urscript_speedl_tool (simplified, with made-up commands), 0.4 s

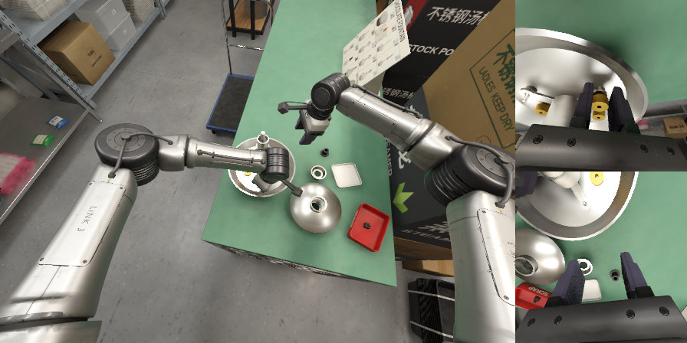R 152 527 391, -19 98 -2, -14 0 99, 52. L 24 624 259, -14 98 13, -68 0 -73, 23. Base. Camera 716, 0 90 43, 100 0 0

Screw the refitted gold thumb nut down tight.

right: speedl(in_tool([0.000, 0.000, 0.000, 0.00, 0.00, 0.00]), a=5)
right: rq_move(115)
left: speedl(in_tool([-0.013, 0.024, 0.003, 0.40, 0.00, 2.04]), a=5)
left: rq_move(254)
set_base([0.000, 0.000, 0.000])
